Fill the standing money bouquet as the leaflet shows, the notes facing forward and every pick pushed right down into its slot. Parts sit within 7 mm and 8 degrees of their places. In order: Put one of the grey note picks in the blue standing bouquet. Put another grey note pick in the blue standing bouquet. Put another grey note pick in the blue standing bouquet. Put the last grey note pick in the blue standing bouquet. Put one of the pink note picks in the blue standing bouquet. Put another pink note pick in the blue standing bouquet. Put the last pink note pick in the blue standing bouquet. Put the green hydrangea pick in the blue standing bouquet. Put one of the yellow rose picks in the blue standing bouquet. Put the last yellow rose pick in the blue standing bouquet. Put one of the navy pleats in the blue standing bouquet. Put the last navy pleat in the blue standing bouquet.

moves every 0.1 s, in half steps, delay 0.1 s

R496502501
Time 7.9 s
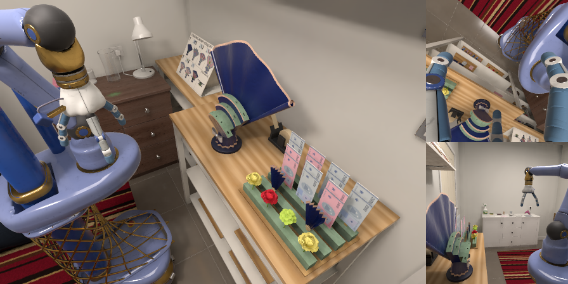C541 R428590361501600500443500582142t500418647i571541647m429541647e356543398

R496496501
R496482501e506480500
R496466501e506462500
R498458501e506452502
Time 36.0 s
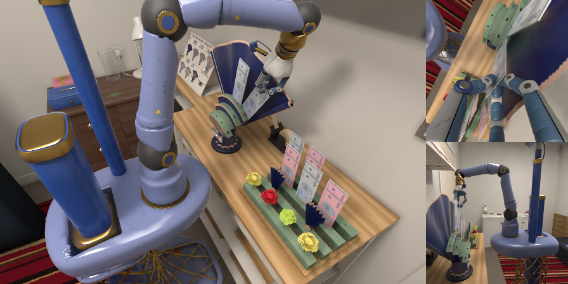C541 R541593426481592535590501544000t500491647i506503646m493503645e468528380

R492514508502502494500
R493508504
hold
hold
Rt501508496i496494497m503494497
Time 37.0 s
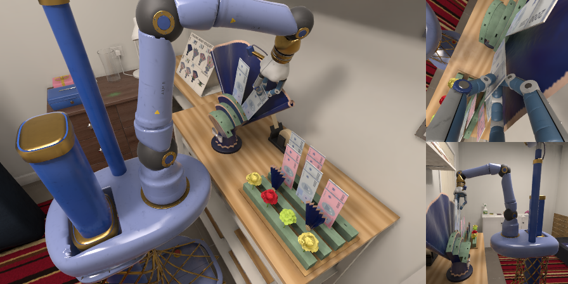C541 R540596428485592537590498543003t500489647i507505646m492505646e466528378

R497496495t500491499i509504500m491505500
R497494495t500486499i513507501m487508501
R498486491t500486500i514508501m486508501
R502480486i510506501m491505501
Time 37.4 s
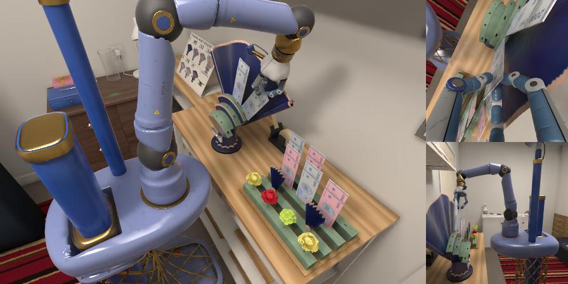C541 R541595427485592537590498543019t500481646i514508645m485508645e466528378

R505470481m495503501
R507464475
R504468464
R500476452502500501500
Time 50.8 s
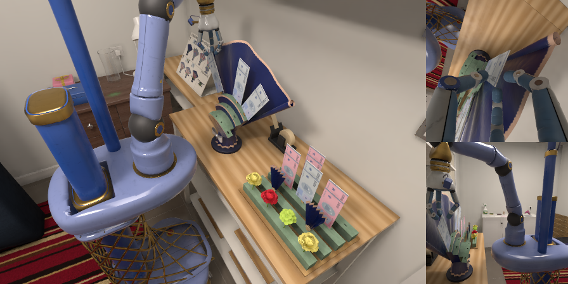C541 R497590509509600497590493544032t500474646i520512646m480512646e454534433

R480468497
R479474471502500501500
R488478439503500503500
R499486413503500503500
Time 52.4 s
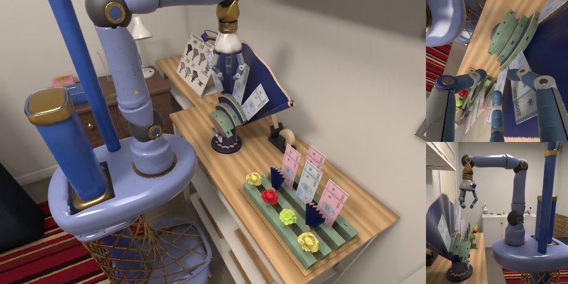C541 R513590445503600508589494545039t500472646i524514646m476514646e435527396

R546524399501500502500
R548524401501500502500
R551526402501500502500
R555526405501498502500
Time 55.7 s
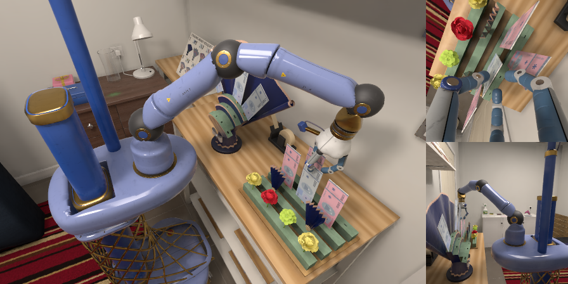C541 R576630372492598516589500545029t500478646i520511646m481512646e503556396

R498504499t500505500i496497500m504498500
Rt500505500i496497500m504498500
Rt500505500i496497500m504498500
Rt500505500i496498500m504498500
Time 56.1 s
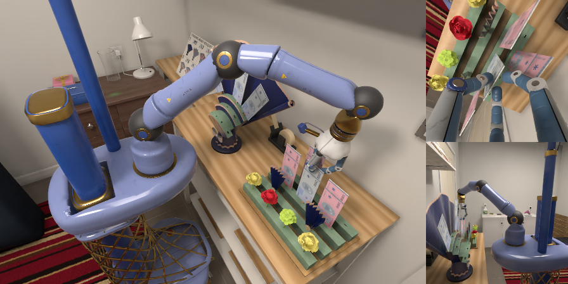C541 R576631373492598515589500545016t500485646i515508647m485508647e504557396

Rt500505500i495498500m504498500
Rt500505500i495498500m504497500
Rt500505500i495497500m504497500
Rt500500499i495497500m504497500
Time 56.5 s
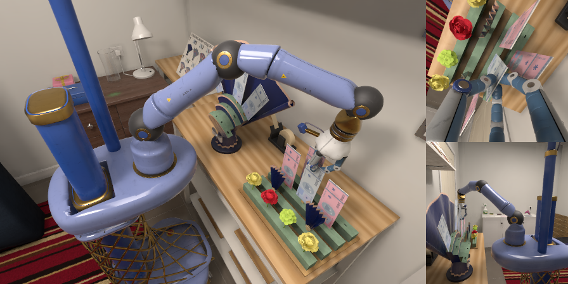C541 R576631373492598515589500545006t500491647i510506647m489506647e504557396

Rt500503498i497497498m503498498
R496500499t500508495i492494494m509495494
R496490499t500514493i488492491m513492491
R494478498t500514493i487491491m513491491
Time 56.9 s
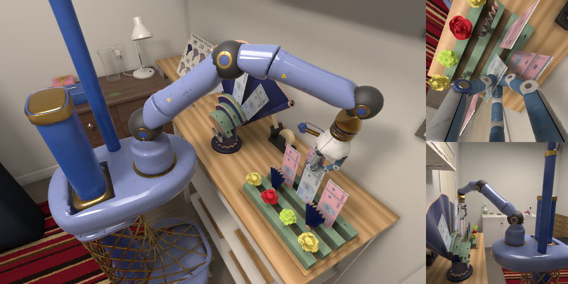C541 R576631373492598515589500545002t500491646i507505646m493505646e504557396

R494468498i488491491m511491492
R494462498
R494460498i488490491
R494464498m510490492
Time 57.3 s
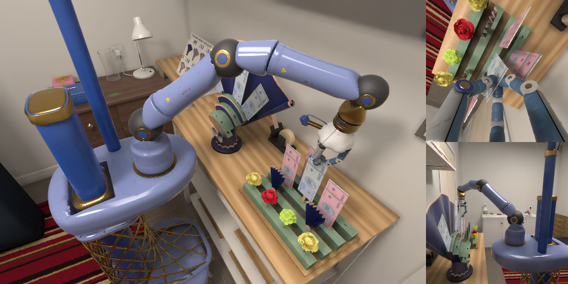C541 R576624373492598515589500545000t500493646i506505645m494505645e503556396

R494478500
hold
hold
Ri489490491
R492496498
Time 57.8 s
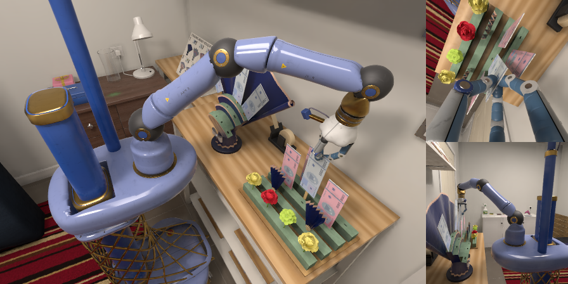C541 R576620373492598515589500545000t500492646i506505645m494505645e502555395

R483472495496500499500
R471444494494500498500t500512493i487491491m513492491
R453424498490500497500
R443416503488500497500
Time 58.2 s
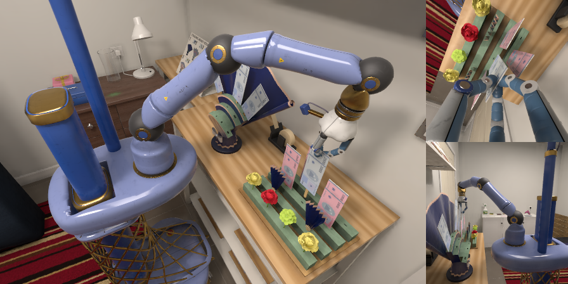C541 R574614372492599513589501545000t500492646i506505645m494505645e499552396

R444420524489498495500
R449426544491500495500
R451438566493500496500
R449446580495500497500
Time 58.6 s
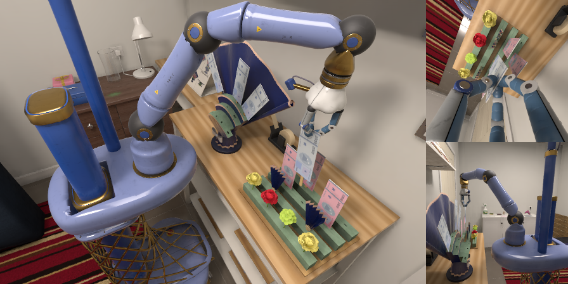C541 R563597377496600506589500546000t500493646i506505645m494505645e485540402

R446456585496500499500
R442464586498500501500
R438472585497500503500
R433474586
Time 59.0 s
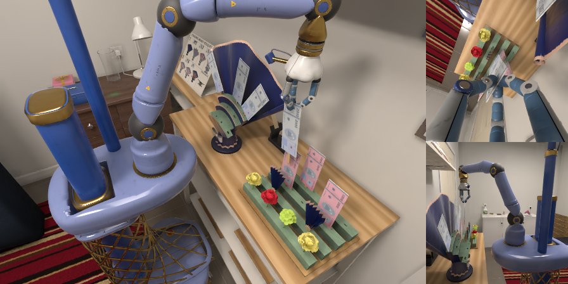C541 R553587394498600503589500546000t500493646i506505645m494505645e469532407

R433476587499500504500
R435478588
R440480592499502504500
R442480592
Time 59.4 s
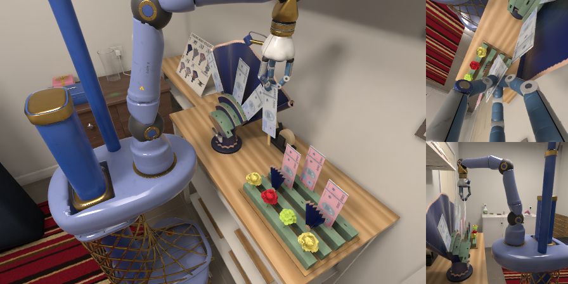C541 R540582412497600502589502546000t500493646i506505645m494505645e455528406

R444480593
R446480593501500502500
R447480596
R447482596499500502500
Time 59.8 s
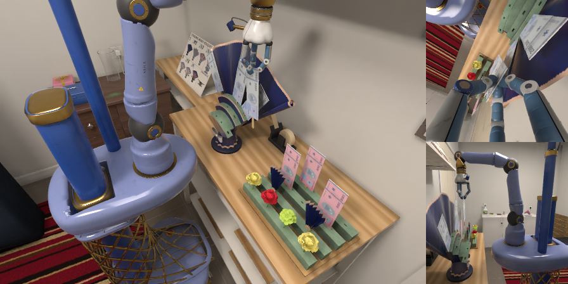C541 R529577432496600501589503545000t500493646i506505645m494505645e449527405

R445482595
R445482595
R445484595501500502500
R444484593
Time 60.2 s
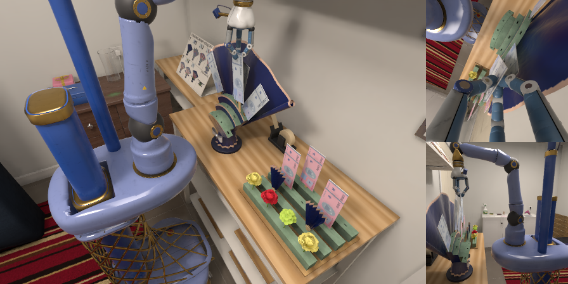C541 R519573452495600500589504545000t500493646i506505645m494505645e448527408

R448484594
R456486594501500498500e540520583
R474492590499500496500
R486496581498498493500
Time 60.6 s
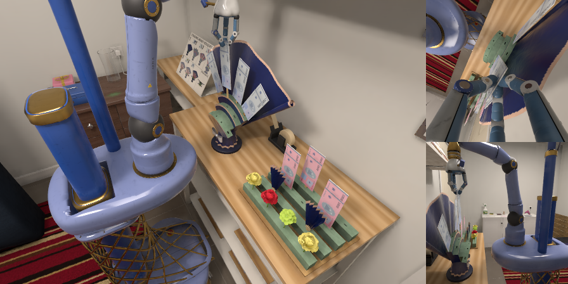C541 R509570470494600500589505545000t500493646i506505645m494505645e450528415

R499508556498498491500
R505520535
R503516513501500496500
hold
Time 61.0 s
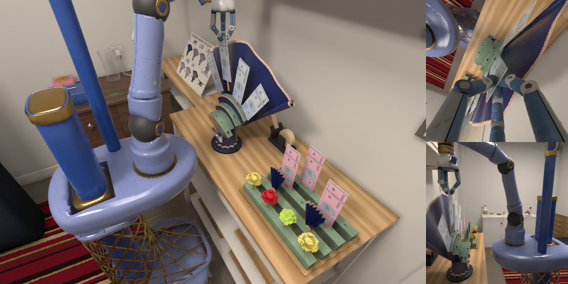C541 R509570486500600498589501546000t500493646i506505645m494505645e453531425

R495502497501500498500
hold
hold
R495502497499502502500
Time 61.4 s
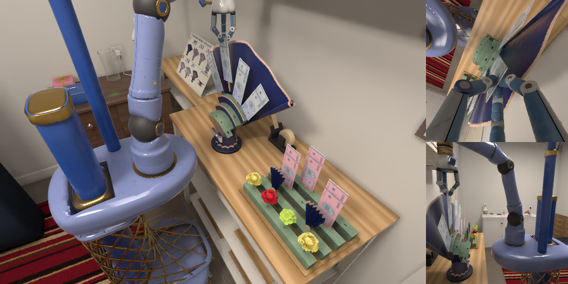C541 R509571487501600498589500546000t500493646i506505645m494505645e453531425

R493502494499502504500
R493506494
R495512495
R495516495
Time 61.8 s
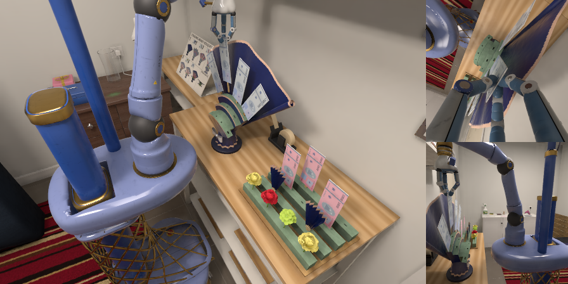C541 R509572486499600497589502545000t500493646i506505645m494505645e453531425

R497520495
R499526496
R500530494
R500532494502500499500
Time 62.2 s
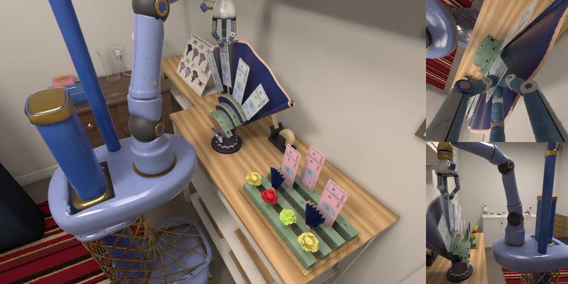C541 R509575485499600497589502545000t500493646i506505645m494505645e452530424

R500532494503500495500
R498532491504500493500
R498530493504500493500
R497518495503500495500
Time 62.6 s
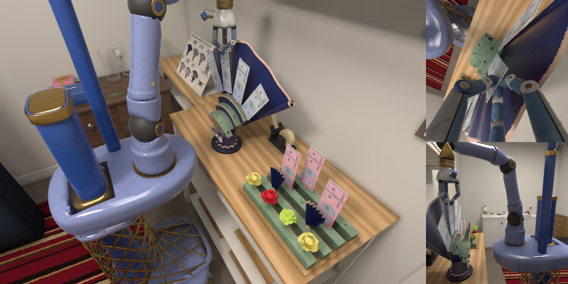C541 R510583484502600499589499545000t500493646i506505645m494505645e451529421

hold
Rt500511494m512491492
R496506499
Rt500508496i490493494m509493494
R496504499t500503499i497498498m503498498
R496502499t500499500i501500500m499500500
Rt500499500i501501500m499501500
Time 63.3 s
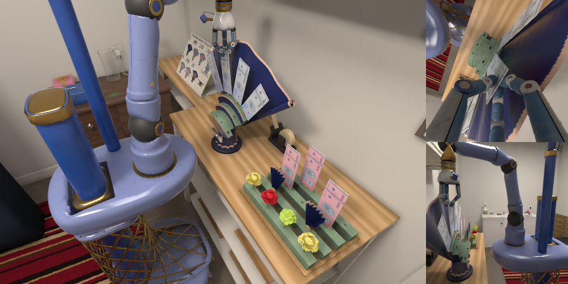C541 R510584484503600501589497545000t500492646i506505645m494505645e450529419

R494500498t500498500i502501500m499501500
R494498498t500498499m498501499
R494496498t500494499i505502500m495502500
R496496499t500488500i510505501m489505501
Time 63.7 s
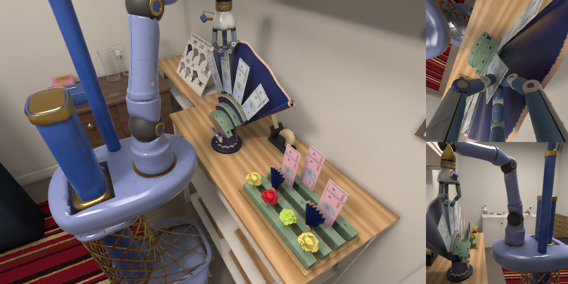C541 R510583484503600501589497545005t500489646i508507646m492507645e450529419

R494494500t500484501i515507501m485507502
R494488500
R491478502
R493466504i504502500
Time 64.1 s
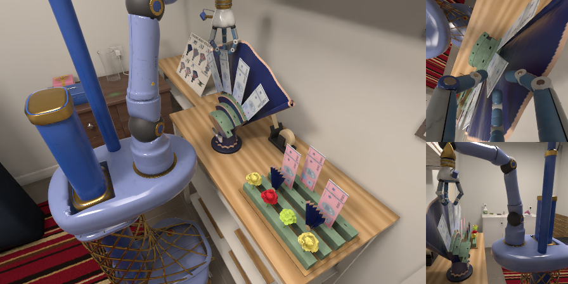C541 R510582485503600501589497545033t500475647i520512646m479513646e450529419

R491458504t500499500
R487464488i501500500m499500500
R482472468502502501500
R487484441504502501500
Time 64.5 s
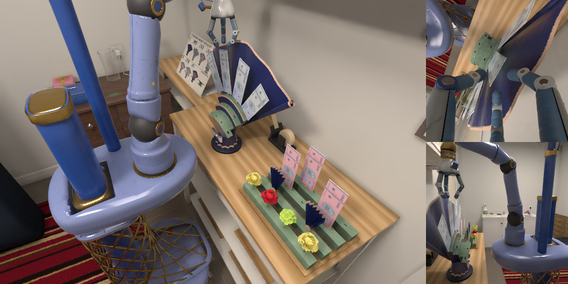C541 R509574485503600501589497545039t500472647i524514646m476514647e450529420

R497496418505500503500
R510506401507498504500
R518512395507500504500
R524520397507500504500
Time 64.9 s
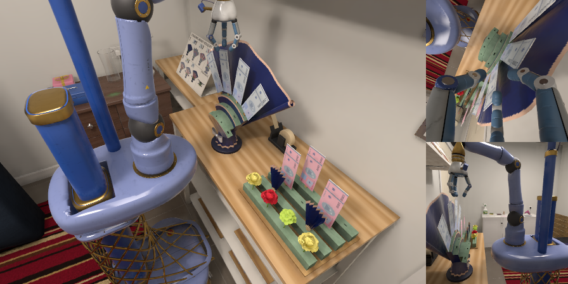C541 R510572467501600506589496545039t500472647i524514646m476514647e445527408

R528526398507500504500
R533528401507500504500
R537530402509498506500
R538534405507498506500
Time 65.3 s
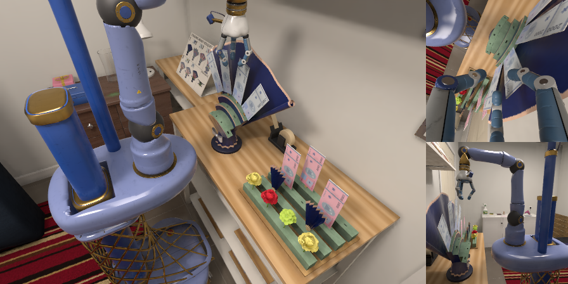C541 R517578446498599512589496545040t500472647i524514646m476514647e440527398

R540536405507500504500
R542536408507500504500
R544538408507500504500
R549542412507500504500
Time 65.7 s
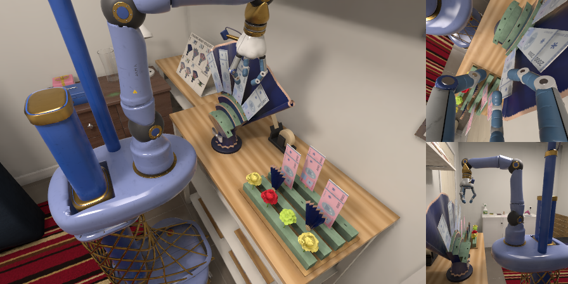C541 R526585426494598518589497546040t500472647i524514646m476514647e443527399

R550544414507500504500
R554546417505500503500
R556548422506500502500
R557552426508500502500
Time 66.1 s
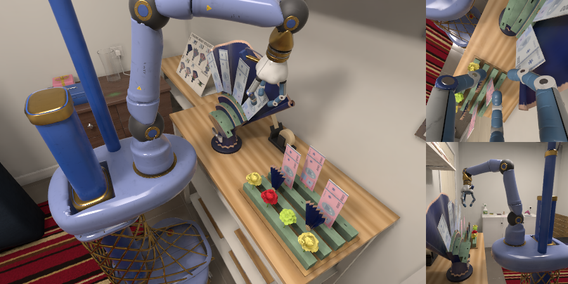C541 R536593410491597523589497546040t500472647i524514646m476514647e456528405

R560556431507500504500e642556528
R566562439505500503500
R569566452503500503500
R570570469503502503500
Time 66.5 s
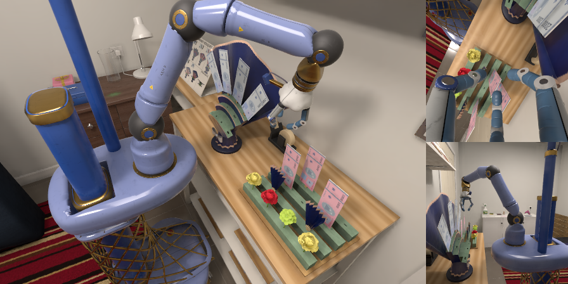C541 R550604395488595528589498546040t500472647i524514646m476514647e478536408

R568570487503502503500
R552566500501500502500
R532556505502500501500
R513534506
